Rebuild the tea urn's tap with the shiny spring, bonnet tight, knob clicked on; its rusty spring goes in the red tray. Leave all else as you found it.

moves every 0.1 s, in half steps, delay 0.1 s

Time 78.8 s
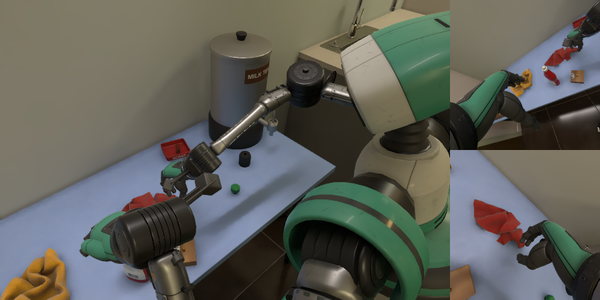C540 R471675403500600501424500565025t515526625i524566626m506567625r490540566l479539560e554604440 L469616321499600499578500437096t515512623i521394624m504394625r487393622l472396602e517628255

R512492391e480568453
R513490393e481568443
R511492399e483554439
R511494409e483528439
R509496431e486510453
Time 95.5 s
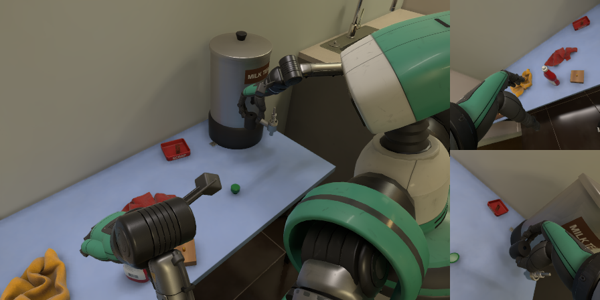C540 R526642468500600500428500570036t515520624i524571625m506570625r490543556l478542551e626604475 L469616321499600499578500437096t515512623i521394624m504394625r487393622l472396602e517628255

R540440506500512498500
R553462513500512500500
R565472527500514500500
R566476547500516500500
R557478565500516498500
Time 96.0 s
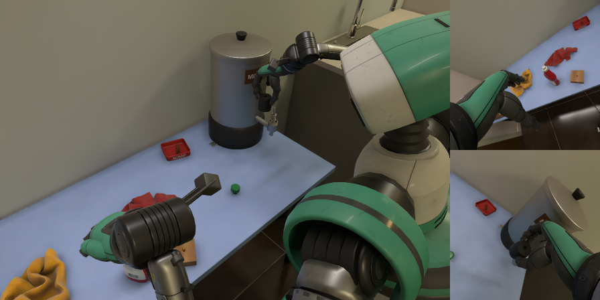C540 R539629473500600501437499578036t515520624i524571625m506570625r490543556l478542551e637601473 L469616321499600499578500437096t515512623i521394624m504394625r487393622l472396602e517628255

R542486570500514498500
R529500561500510500500
R516516539500506500500
R509526520
R502522506
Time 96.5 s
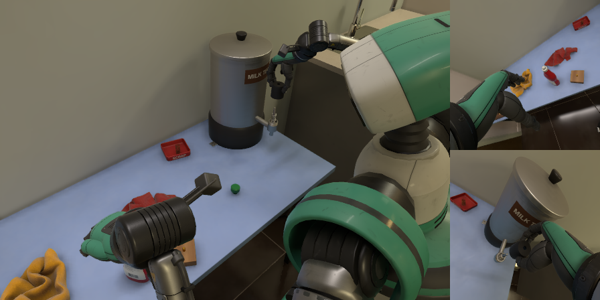C540 R547629486500600500444500583035t515520624i524571625m506570625r490543556l478542551e644601471 L469616321499600499578500437096t515512623i521394624m504394625r487393622l472396602e517628255

hold
hold
hold
R498508492
R495518482
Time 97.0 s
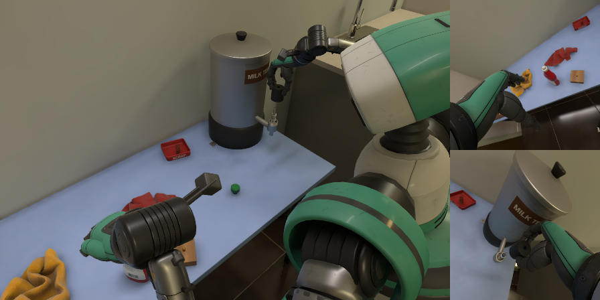C540 R547632486500600500444500583035t515520624i524571625m506570625r490543556l478542551e644602470 L469616321499600499578500437096t515512623i521394624m504394625r487393622l472396602e517628255

R493532478
R493538478
R495546486
R500548494
R502540500
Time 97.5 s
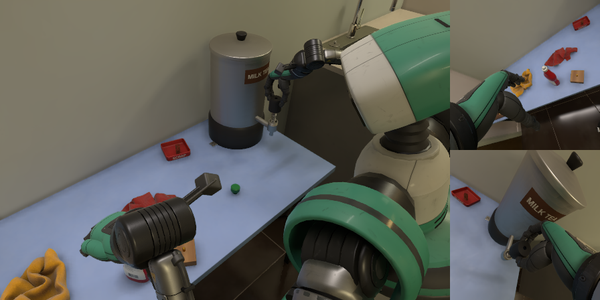C540 R546642482500600500444500583035t515520624i524571625m506570625r490543556l478542551e644604470 L469616321499600499578500437096t515512623i521394624m504394625r487393622l472396602e517628255

R500528498
R500514500
hold
hold
hold
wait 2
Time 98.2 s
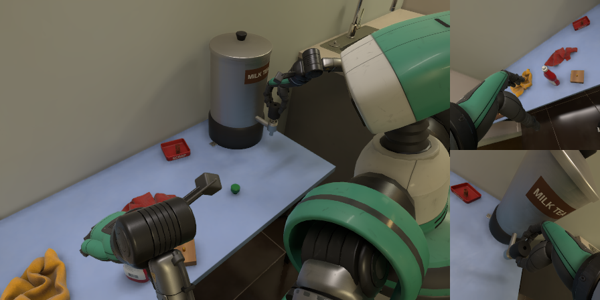C540 R546646482500600500444500583035t515520624i524571625m506570625r490543556l478542551e645604470 L469616321499600499578500437096t515512623i521394624m504394625r487393622l472396602e517628255

R500502500
R500508500
R500512500
R500512502
R502510504
R502510502
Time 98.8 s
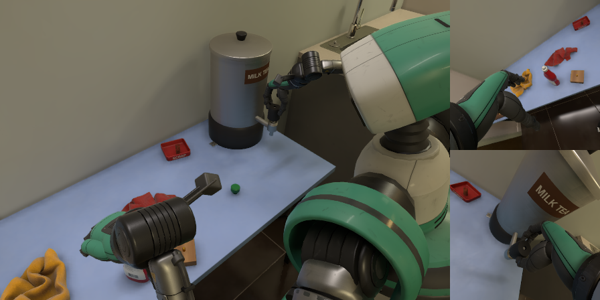C540 R546648483500600500444500583036t515520624i524571625m506570625r490543556l478542551e645605470 L469616321499600499578500437096t515512623i521394624m504394625r487393622l472396602e517628255

R500512500
R500512498
R500512498
R500510498
R500512500
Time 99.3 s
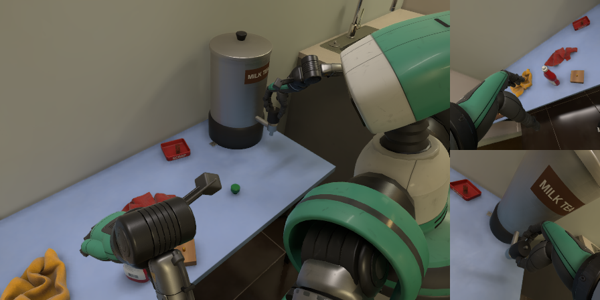C540 R546651483501600500444500583036t515520624i524570625m506570625r490543556l478542551e645605470 L469616321499600499578500437096t515512623i521394624m504394625r487393622l472396602e517628255

R500512500
R500498500
hold
hold
hold
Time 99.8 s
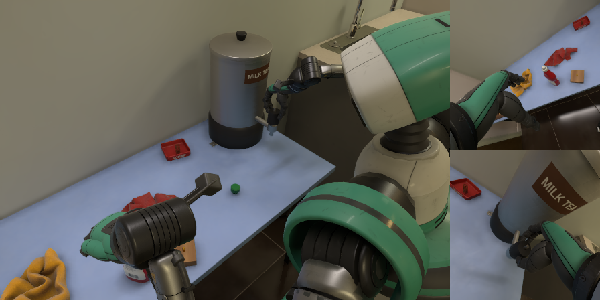C540 R546652482501600500444500583036t514520624i524570625m506570625r490543556l478542551e645606470 L469616321499600499578500437096t515512623i521394624m504394625r487393622l472396602e517628255

Rt502515498m500495499
hold
R500500500500504500500t502512498i500494499m500496499
R500500500500534500500t501505499i500498499m500498499
R500504500498568500500t500499500i500501500m500500499
R500504500498590500500i499501500m500501500
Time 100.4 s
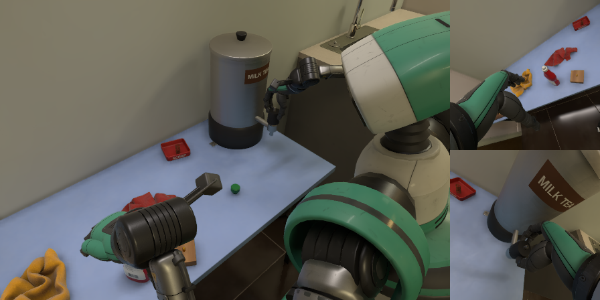C540 R546652482500600500464500593037t514519624i524571625m506571625r490543556l478542551e640607472 L469616321499600499578500437096t515512623i521394624m504394625r487393622l472396602e517628255

R502506498500594500500t500499500
R502506498500594500500e409514517
R502506498500590498500e415488512
R489502511500564498500e430468510
R473498525502530498500t500501500e450464505
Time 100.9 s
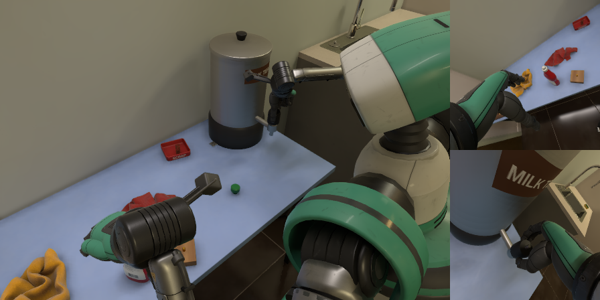C540 R545653483500600500536500593040t514517624i523572625m506572625r490543556l478542551e620607475 L469616321499600499578500437096t515512623i521394624m504394625r487393622l472396602e517628255

R471500514e464474502
R477498487500500500500t501503500e472478499
R502500466i500502500m500502500r500499502l500499501e494480500
R524498463l500500503e514478499
R547500470l500500503e534478498
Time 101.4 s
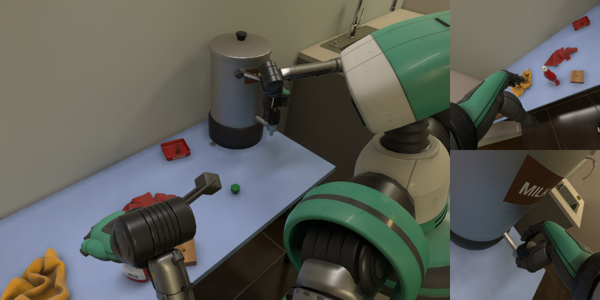C540 R543653481500600501539499592044t515519624i524575625m507581626r490542557l478541552e616601476 L469616321499600499578500437096t515512623i521394624m504394625r487393622l472396602e517628255

R553500477m499491498r500500502l500500502e548480498
R546500496i499493499m499491498e542488496
R529500519i499492499m500497499r500500502
R500500534i499495499m500501500l501499501
R476502535i500499500m500502501r500500502l500500502
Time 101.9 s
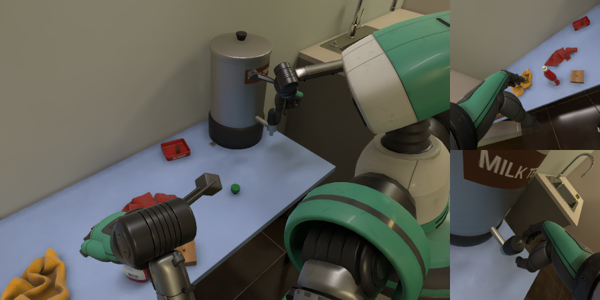C540 R551653482500600500538500592038t515519624i523573625m506573624r490542560l478541554e625598475 L469616321499600500578500437096t515512623i521394624m504394625r487393622l472396602e517628255

R455500526i500501501
R447498519r500500502l500500502
R454500502t507510500i500501500r500500502
R471500479t505510500
R500498464t502504500r500499502e494492500
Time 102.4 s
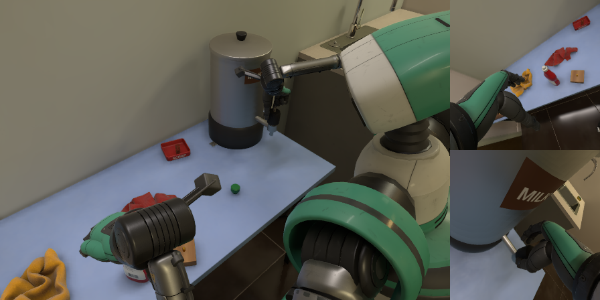C540 R541653484500600500538500592039t516520624i523574625m506574625r490542562l478540557e615598476 L469616321499600499578500437096t515512623i521394624m504394625r487393622l472396602e517628255

R528498463t499500500l501500501e518480499
R547500470t499498500m500496499
R553500477t499498500m500491498r500499501
R546500496i499493500m500490498r500499501l500499501
R531500518i499491499m500496499
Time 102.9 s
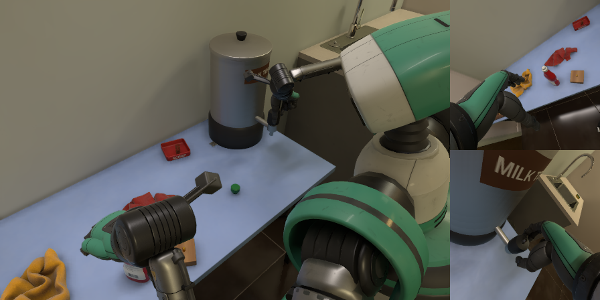C540 R550653479500600500538500592041t515520624i524577625m506573625r490540564l479540558e623596475 L469616321499600499578500437096t515512623i521394624m504394625r487393622l472396602e517628255

R502500534i499494499m500500501r500500501
R474500537i500499500m500502501l500499501
R453500528i500501500
R447500519i500502501m500501500
R456500500t506510500
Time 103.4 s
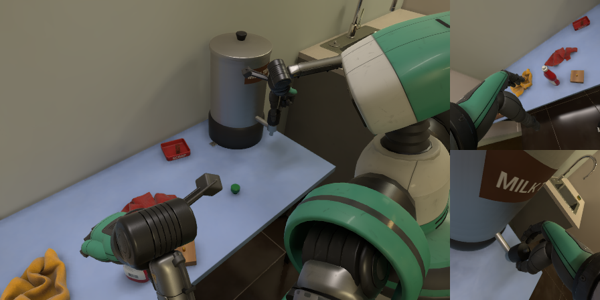C540 R544653485500600500538500592046t513512624i523573625m506574625r490540565l478539559e618596475 L469616321499600500578500437096t515512623i521394624m504394625r487393622l472396602e517628255

R473500479t504510500
R500498466t501503500
R526498463
R547500470t499498500
R553500477m499491498
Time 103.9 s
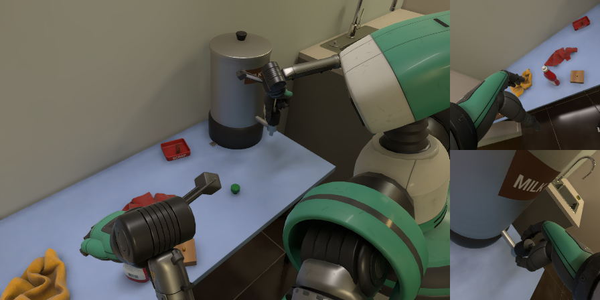C540 R545653480500600501538500592045t516520624i524580626m507581627r490540565l478539559e618596476 L469616322499600499578500437096t515512623i521394624m504394625r487393622l472396602e517628255

R546500498i499493499m499491498
R529500519i499491499m499497499
R502500534m500501500
R476500537i500499500r500500501e482490501
R455500526i500501500
